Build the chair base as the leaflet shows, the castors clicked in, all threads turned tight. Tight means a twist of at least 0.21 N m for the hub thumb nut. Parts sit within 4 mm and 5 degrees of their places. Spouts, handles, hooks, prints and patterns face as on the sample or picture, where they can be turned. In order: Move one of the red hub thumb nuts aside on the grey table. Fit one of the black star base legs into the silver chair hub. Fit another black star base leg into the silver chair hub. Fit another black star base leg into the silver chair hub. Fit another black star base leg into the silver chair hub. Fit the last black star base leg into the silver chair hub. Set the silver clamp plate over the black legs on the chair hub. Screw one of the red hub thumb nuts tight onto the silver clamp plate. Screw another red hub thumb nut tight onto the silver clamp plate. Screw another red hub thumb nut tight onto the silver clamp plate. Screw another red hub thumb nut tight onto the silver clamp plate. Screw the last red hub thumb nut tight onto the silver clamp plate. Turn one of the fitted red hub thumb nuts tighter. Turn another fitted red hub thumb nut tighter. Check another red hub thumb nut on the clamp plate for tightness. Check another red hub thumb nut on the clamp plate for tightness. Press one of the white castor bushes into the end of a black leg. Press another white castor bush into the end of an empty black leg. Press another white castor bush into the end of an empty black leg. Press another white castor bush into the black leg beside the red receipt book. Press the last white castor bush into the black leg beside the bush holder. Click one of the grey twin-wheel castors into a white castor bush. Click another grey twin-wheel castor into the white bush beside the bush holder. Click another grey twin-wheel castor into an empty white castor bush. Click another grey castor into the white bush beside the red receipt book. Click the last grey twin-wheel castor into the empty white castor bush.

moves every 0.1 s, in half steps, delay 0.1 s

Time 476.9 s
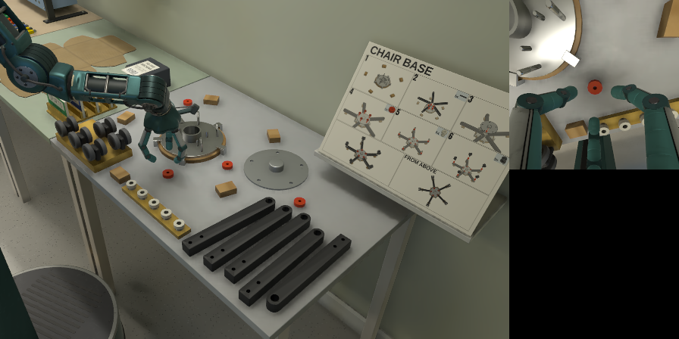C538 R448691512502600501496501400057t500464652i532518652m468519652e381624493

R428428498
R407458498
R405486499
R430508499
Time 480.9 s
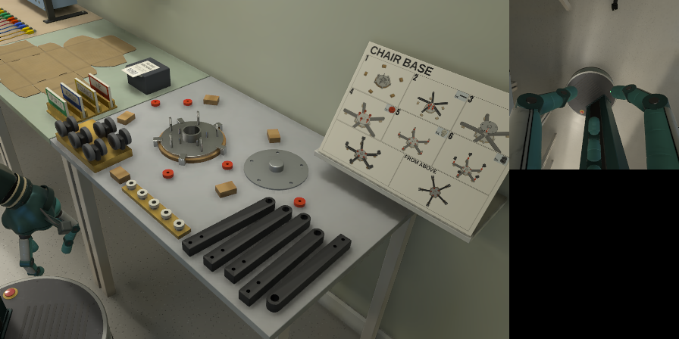C538 R410678403501600499412500453057t500464652i532518652m468519652e360632450

B560496424
B557496429
R498500498 B552497436
B544497446
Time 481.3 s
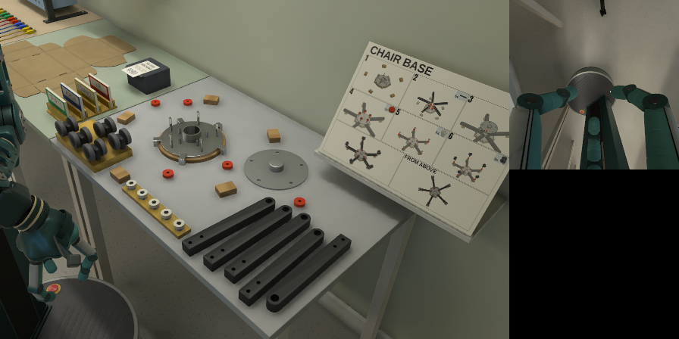C538 R421678388500600499404500473057t500464652i532518652m468519652e383632445

B534498458
B522499473
R495498503 B510499490
R497498503 B504499504
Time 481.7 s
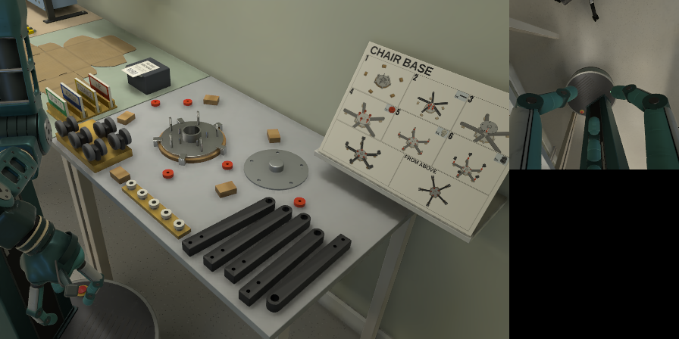C538 R427678378500600500401500486057t500464652i532518652m468519652e396632440

R497498503 B506499516
B513500529
R506502501500498500500 B519500541
B524500552
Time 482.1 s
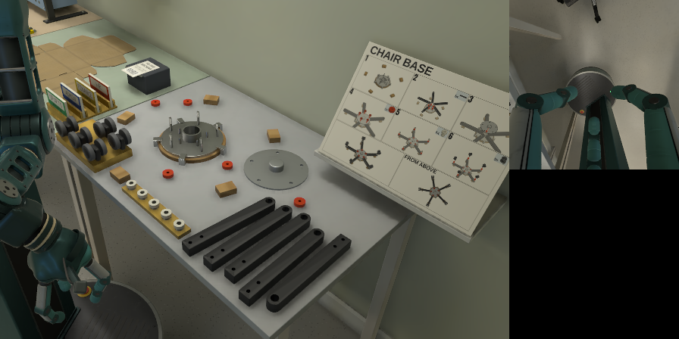C538 R431678380501600499402501483057t500464652i532518652m468519652e399632440

B528501561
B532501570
R498498502 B535502576
B537502580
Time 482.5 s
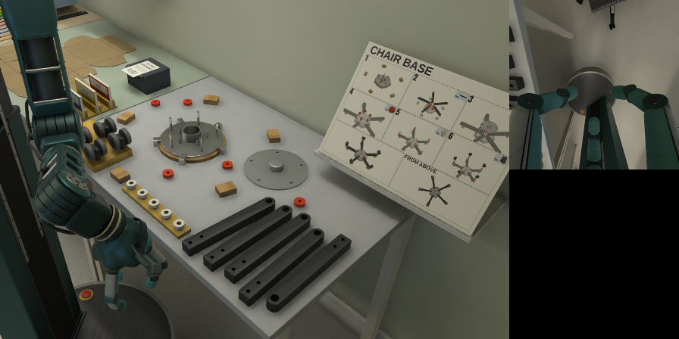C538 R456678389501600500406500466057t500464652i532518652m468519652e414632443

B538503583
B538503583
R502500502 B537503581
B535503575
